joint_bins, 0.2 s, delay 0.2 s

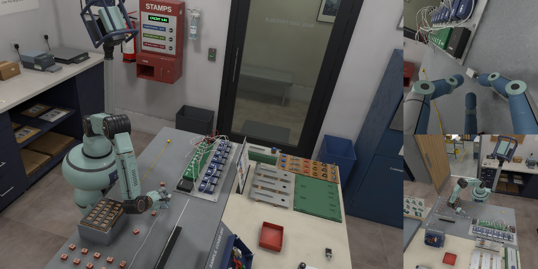R joints 41 54 93 55 79 26, 449 -145 927, 21 84 -49, -12 -48 -87, 27, tips 0 -21 147, 19 11 147, -19 11 147. Torso joints 315. Base. Camera 882 -1197 2023, -21 82 -53, 95 29 8

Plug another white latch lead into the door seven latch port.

126 130 123 124 132 129 48 128 128 128 128 128 128 128 128 128 128 128 128 128
